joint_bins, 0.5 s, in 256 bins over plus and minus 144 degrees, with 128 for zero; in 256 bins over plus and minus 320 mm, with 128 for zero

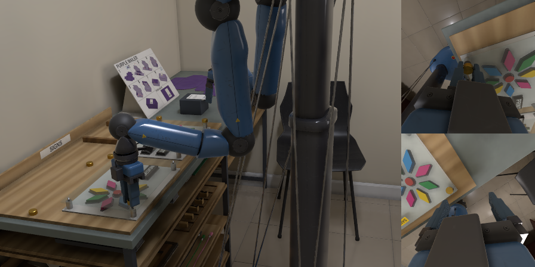R joints 35 1 122 0 -108 -20, 398 -437 972, 21 -15 -97, -27 -96 9, 94. L joints 31 -12 121 0 -108 36, 313 356 891, 0 0 -100, 93 -38 0, 24. Torso joints 747. Base. Camera -429 1335 1533, 43 -83 -35, -90 -44 -5

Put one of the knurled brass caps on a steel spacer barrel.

128 128 128 128 128 128 255 128 128 127 128 129 128 43 128 128 128 128
